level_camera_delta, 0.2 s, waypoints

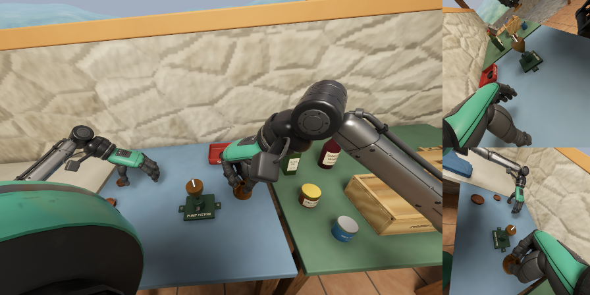R 20 279 234, 0 100 1, -78 0 62, 9, tips 15 31 124, 21 53 125, 3 57 125, -13 51 122, -28 52 109. L -322 416 393, 1 100 0, -99 1 -14, 86, tips 15 4 124, 21 -97 126, 4 -97 125, -12 -98 122, -28 -98 106. Base. Camera 1303, -4 59 80, 100 7 0

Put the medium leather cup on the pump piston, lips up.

R500499500500500500491t498518494i499495498m501489494r500499499l500500500 L449503472499505501499t500500500i500501500m500500500r500500500l500500501 B500500500
